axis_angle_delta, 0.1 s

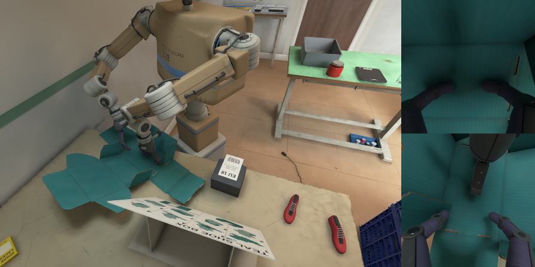R 352 -62 46, -7 45 -89, 96 27 6, 71, tips 0 -42 147, 0 45 147. L 341 49 1, 0 -2 -100, -16 99 -2, 45, tips 0 30 129, 0 -31 130. Base. Camera 527 646 735, -46 -54 -70, -74 67 -3

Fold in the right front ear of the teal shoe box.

right position: -1.4 0.6 -1.2; rotation: -0.17 0.84 -0.51 4.6; gripper: 7.1; thumb: 0.0 -0.2 -0.1; index: 0.0 0.0 0.0
left position: 0.0 0.0 -0.7; rotation: -1.00 -0.04 -0.06 0.7; gripper: 4.7; thumb: 0.0 0.0 0.3; index: 0.0 -0.1 0.1
base: 0.0 0.0 0.0
